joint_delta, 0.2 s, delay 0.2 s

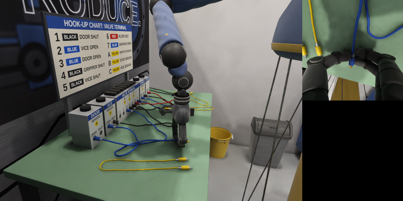R joints 79 24 -121 113 -61 -22 -92, 533 -64 866, -1 0 -100, -4 -100 0, 6, tips 0 -16 158, 15 11 160, -15 14 159. Torso joints 938. Base. Camera 673 595 1287, -3 -94 -33, -100 3 0

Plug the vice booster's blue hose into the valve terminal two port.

R536504509535477523532494t500520487i500483490m500482491 T499 B500500500
